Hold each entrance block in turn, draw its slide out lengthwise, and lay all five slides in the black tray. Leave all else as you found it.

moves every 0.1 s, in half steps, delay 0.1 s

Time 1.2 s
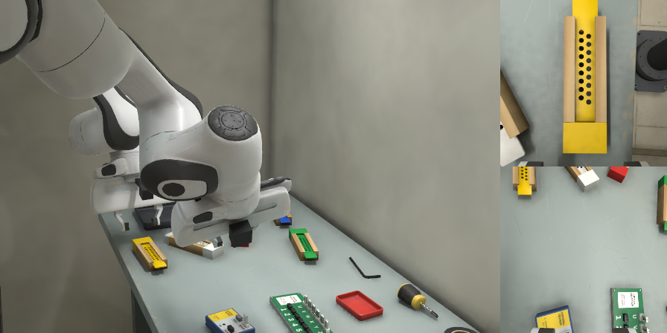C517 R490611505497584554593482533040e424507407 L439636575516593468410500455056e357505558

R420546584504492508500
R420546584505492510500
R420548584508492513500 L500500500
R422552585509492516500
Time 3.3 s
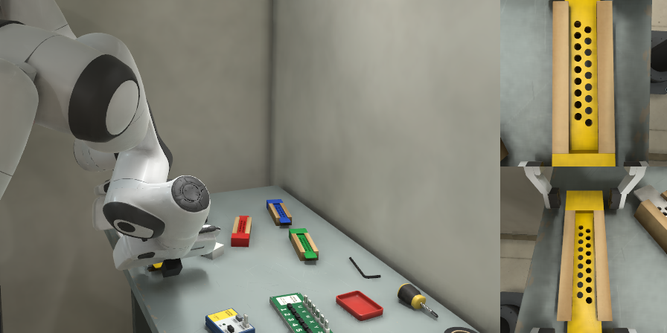C517 R454643545470574560590500544040e441530437 L440645573516593467410500456056e366508561

hold
L500500500
L500500500500500500460
hold
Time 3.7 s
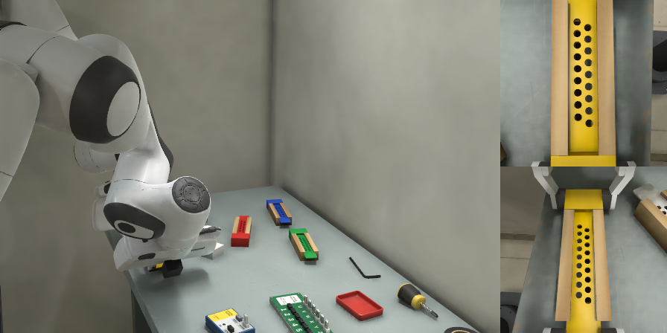C517 R454643545470574560590500544024e441530437 L440645573516593468410500456040e366508561

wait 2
R503502492
R508502484
R515500469 L500500500
R520500460
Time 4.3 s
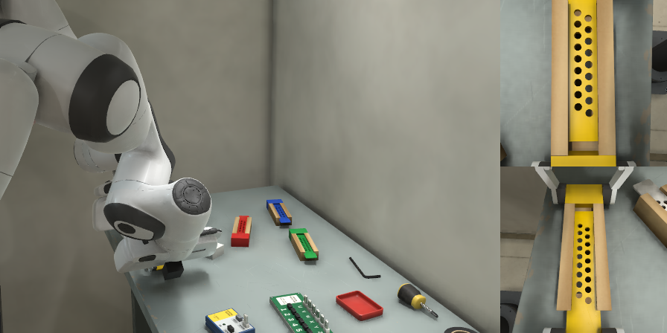C517 R455643542471575560590500544024e441529436 L440645573516593467410500456040e366508561

R525500452
R525500445
R529498442
R528500444499500502500
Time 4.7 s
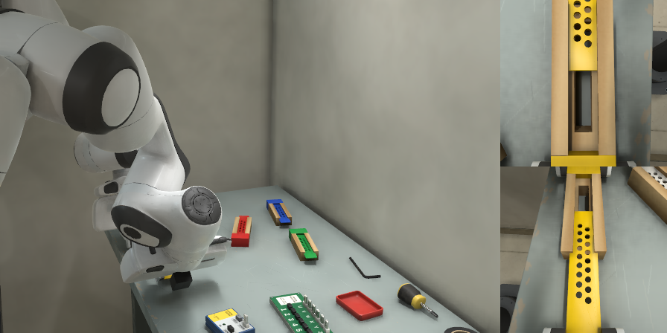C517 R460643531471574560590499544024e443526431 L440645573516593467410500456040e366508561

R523500451
R519500458
R514500473
R510500484 L500500500500500500517
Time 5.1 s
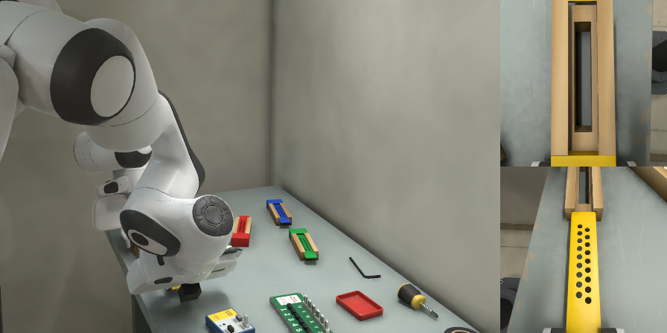C517 R465643521471574560590500544024e443522425 L440645573516593467410500456040e366508561

R503498492
R501496496
hold
hold
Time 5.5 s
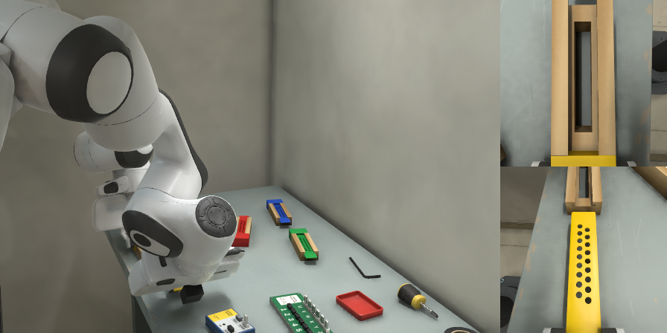C517 R466643520470574560590500544024e443521424 L440645573516593467410500456040e366508561

hold
hold
hold
hold
hold
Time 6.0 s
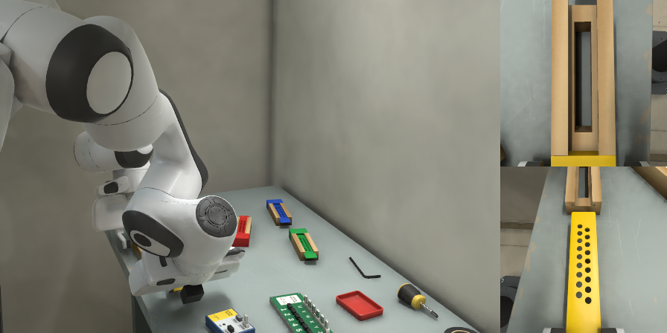C517 R466643520470574560590500544024e443521424 L440645573516593467410500456057e366508561

R500490500 L499494502
R498480506501500498500 L499484504500500500484
R495468526498502493500 L495464509503498499500
R491462550496504488500 L492448516505496498500
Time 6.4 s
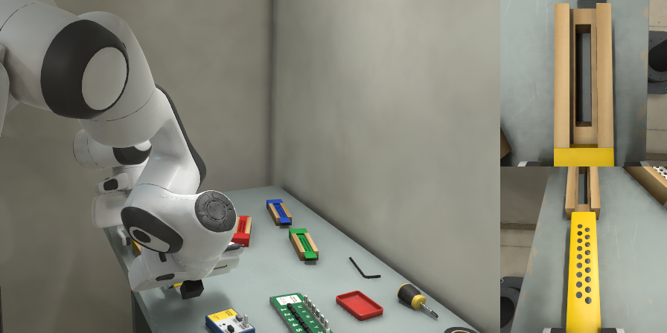C517 R466640521471575560590499544024e442520423 L440643573516593468410500456057e365508560

R484466583493506483500 L486434533515490493500
R479478609492508480500 L482428551525482490500
R474488624495508483500 L474426567528478486500
R475492627499506485500 L469428576530476487500
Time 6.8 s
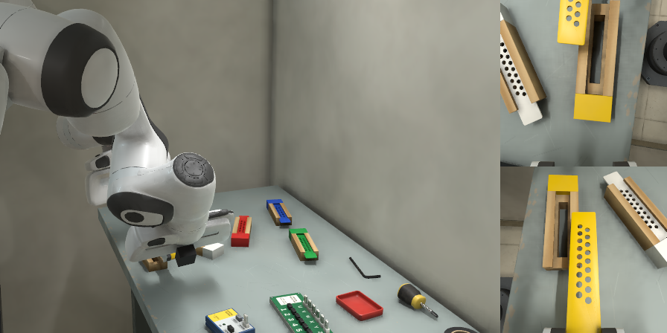C517 R462634540482581556591492540024e437522430 L437628582525595482415512448041e350503555

R475496627502506488500 L469430582527474490500
R472498628 L467432588523474493500
R472500630504504495500 L467432588522476497500
R474502629506504496500 L467434584520476498500
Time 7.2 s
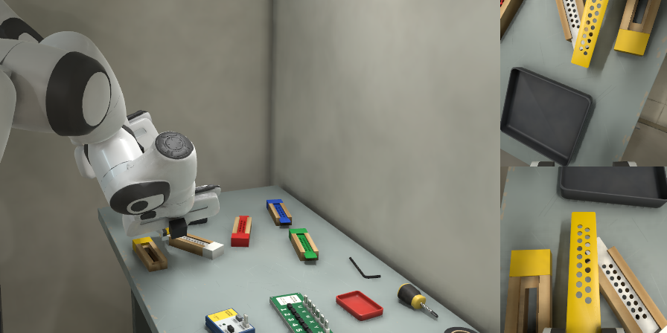C517 R457633567489582556592487537024e430533446 L429613600532594506428529437041e333503546

R472502628508504496500 L473444567515480499500
R476504625510504497500e464606562 L481458548511484500500
R474506616511502500500e469616553 L491476526506490500500
R479508598511502500500e479622541 L496490511
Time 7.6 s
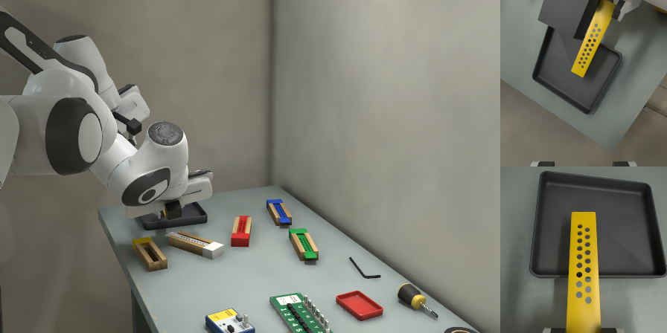C517 R452634594492581559593485534024e422553461 L424601613532593519438536431041e328504537

R489508568e482606528
R489508543e482580515 L499500502
R490502522504500499500e487544508
R493502508
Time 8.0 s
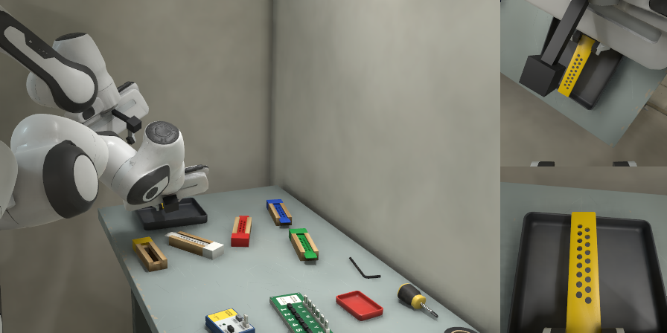C517 R449635607492579561593483533024e418575467 L424601614531593520438536430041e328505537

R499500502503500499500
hold
hold
hold
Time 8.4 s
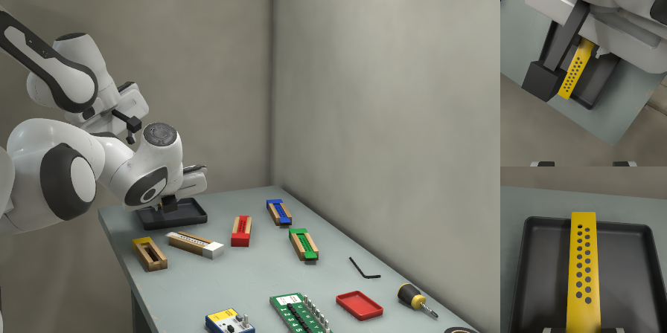C517 R449635608493578563593482533024e417577467 L424601614531593520438536430041e328505537

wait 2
R501502498
hold
R500500500
hold
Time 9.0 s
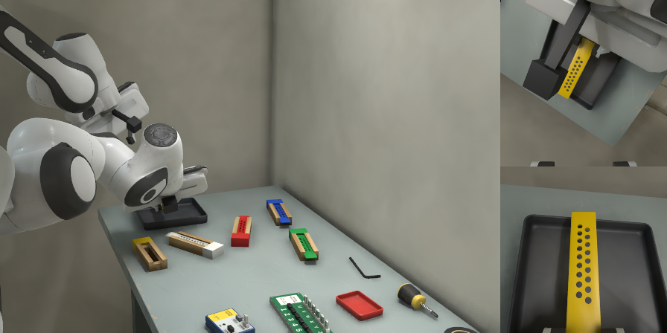C517 R449635608493578563593482533024e417577467 L424601614531593520438536430041e328505537

hold
R500510500
R500522500
R500530500
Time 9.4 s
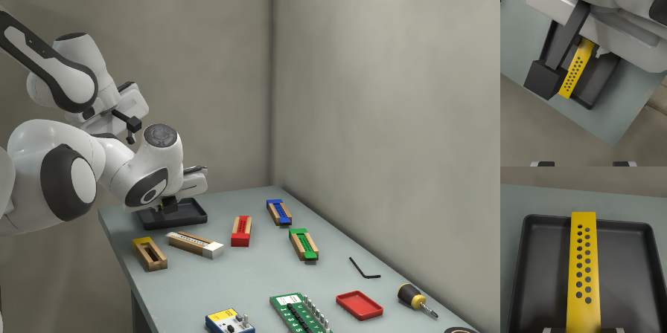C517 R449637608493578562593483533024e417578467 L424601614531593520438536430041e328505537

R502528501
R500524500
R500520500500498500510
R499510502500498500506
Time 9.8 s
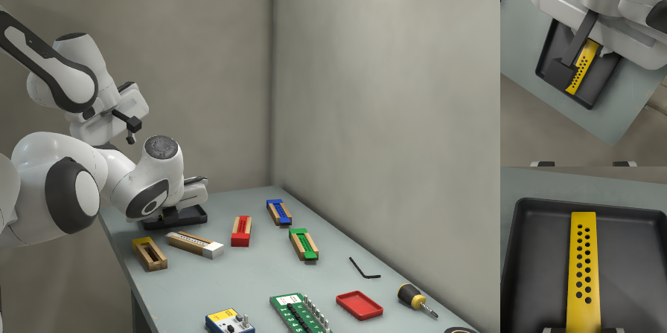C517 R449643608493578562593483533024e418583468 L424601614531593520438536430041e328505537

R502504501
hold
hold
hold
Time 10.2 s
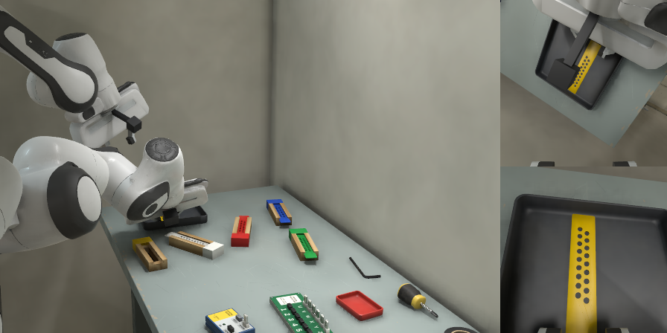C517 R449643608492578562593483533030e418584467 L424601614531593520438536430041e328505537

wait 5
R499494502
R500484500500500500526
R501466498
R505452493498496499500
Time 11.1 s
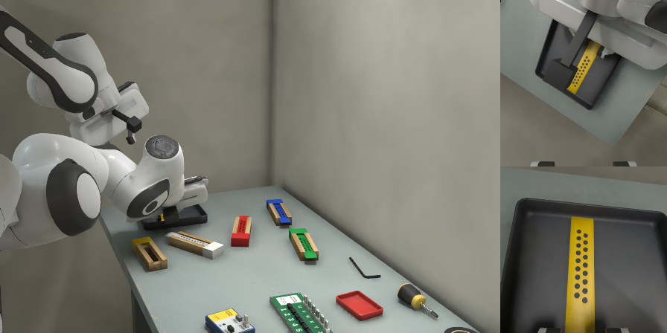C517 R449641608492578562593483533030e418583467 L424601614531593520438536430041e328505537

R522450472492486499500
R546460446486476497500 L503502499
R564474427486470497500 L510510491498498499500
R563492416487466500500 L517522481492498497500
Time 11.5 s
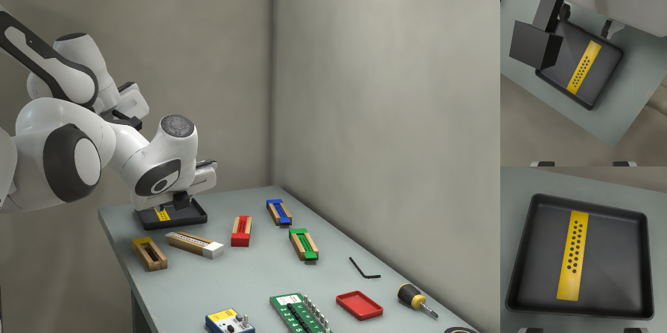C517 R456631600486581556587483546056e420568466 L424601614531593520438536430041e328505537

R567504411490466503500 L531542464486498497500
R568508409494470506500 L545558450482498496500
R567514411494470511500 L556570437478498497500
R562514414495470515500e549484475 L562576432475498498500
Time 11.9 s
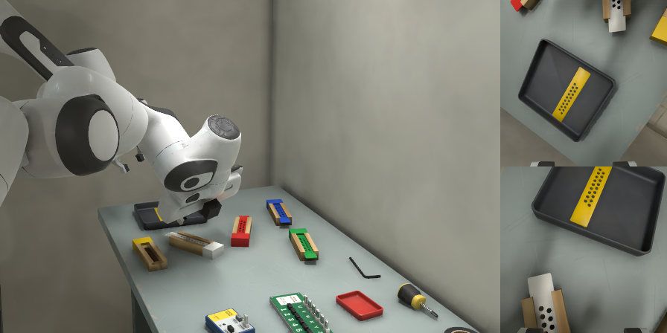C517 R470632581472583547574487566056e429554459 L432611605533594510440529425041e334503544

R553516425495474520500 L568578433473498499500
R542512440497478520500 L569572435470498502500
R528510461499484516500 L561562445471498505500
R519508477498490512500 L551554456473500505500
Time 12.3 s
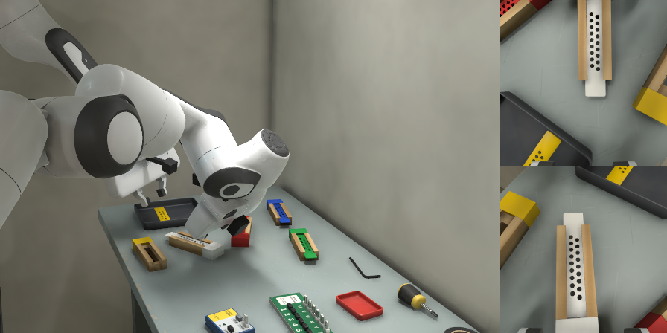C517 R480635567454580539561497579056e439552454 L447627591532594491442512420041e352504556

R503504491499494508500 L534538469480500504500
R503504497 L521524482487500502500
hold
hold
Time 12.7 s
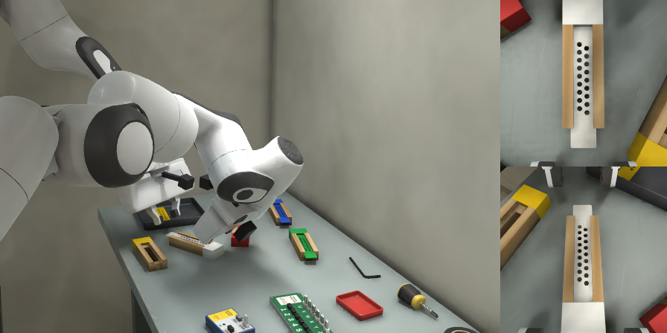C517 R482636565449577537559500581056e443554454 L453635585529593479442500419041e365508562

L499500502500500500500
L500500500
hold
hold
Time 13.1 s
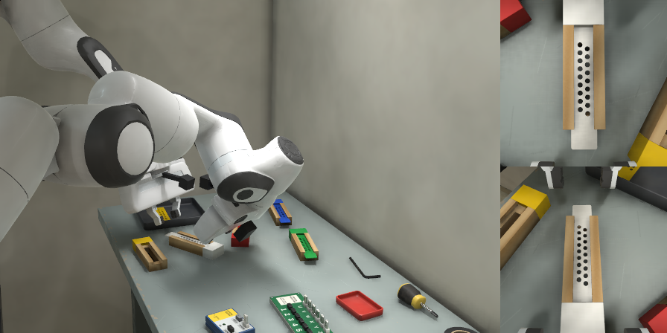C517 R482636565449577537559500581056e443554454 L453635585529593479442500419041e365508562

hold
R497512501 L503512497
R492524504 L506524494
R492534506 L508534494
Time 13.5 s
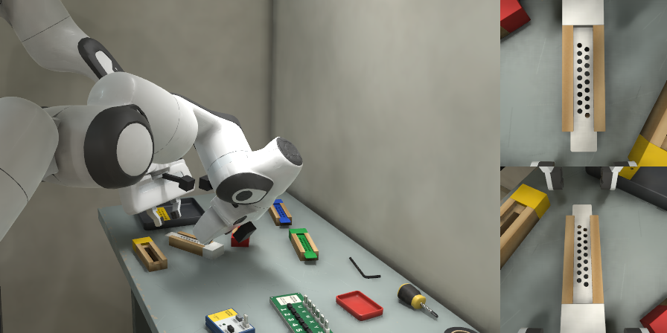C517 R481637565449577537559500581056e443555454 L454637585529593479442500419041e366508562

R492534506 L508532496
R497528503 L506526496
R497520501501500498460 L501520496500500500460
R498510499501500498460 L500510500
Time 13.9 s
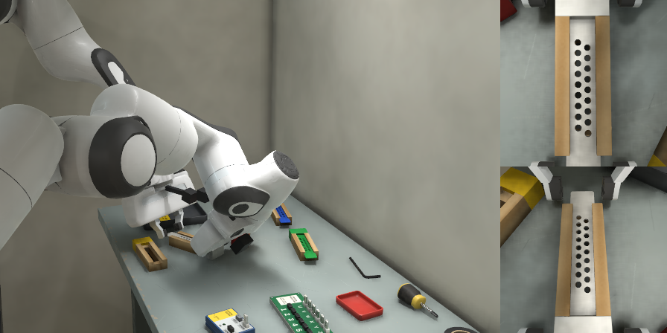C517 R480644566449577537558500581056e443559455 L455643584529593479442500419041e372511565

R497504501500500500460
L500500500
hold
R502500501500500500460
